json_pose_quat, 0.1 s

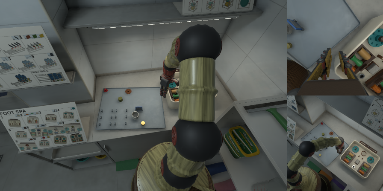R 459 -302 955, 0 0 -100, 34 -94 0, 24. Base. Camera 39 148 1738, 50 -32 -81, -54 -84 0
{"arm": {"position": [0.459, -0.302, 0.955], "rotation": [0.002, 0.985, 0.172, 0.000], "gripper": 0.024}, "base": [0.000, 0.000, 0.000]}

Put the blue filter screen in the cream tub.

{"arm": {"position": [0.471, -0.253, 0.954], "rotation": [-0.001, 0.966, 0.258, 0.002]}}
